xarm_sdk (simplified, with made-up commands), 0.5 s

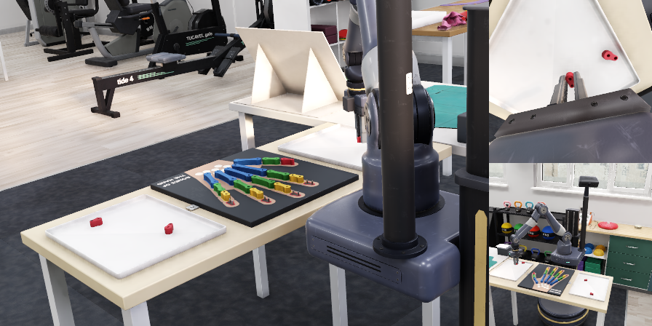R 431 -308 843, 0 0 -100, -92 40 0, 15. Base. Camera -728 968 1375, 75 -57 -32, -63 -77 -10
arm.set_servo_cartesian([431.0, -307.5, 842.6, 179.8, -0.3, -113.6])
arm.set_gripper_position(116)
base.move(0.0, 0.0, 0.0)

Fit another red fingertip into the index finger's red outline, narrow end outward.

arm.set_servo_cartesian([406.8, -221.6, 865.0, 180.0, 0.1, -74.4])
arm.set_gripper_position(0)
base.move(0.2, -0.2, 0.0)
